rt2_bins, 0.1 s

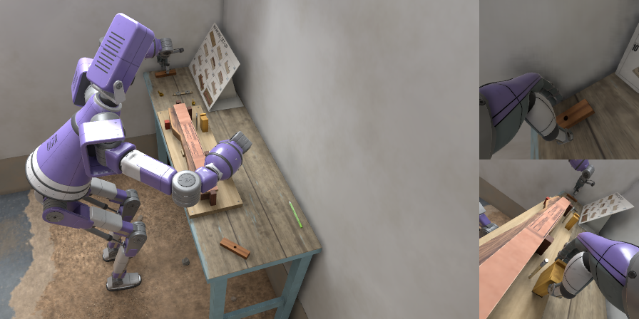R 512 -161 894, -1 -1 -100, -2 100 -1, 42, tips 15 18 124, 23 76 126, 6 76 125, -10 43 56. L 436 669 826, 0 0 -100, 7 -100 0, 62, tips 15 -8 124, 24 -85 126, 6 -85 125, -10 -40 66. Base. Camera 109 -1254 2107, 28 64 -72, 94 -33 7

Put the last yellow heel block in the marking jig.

0 128 128 126 128 128 128 181 128 128 128 128 128 128 128 128 128 128 128 128 128 128 128 128 128 128 87 128 128 128 128 128 128 128 128 128 128 128 128 128 128 128
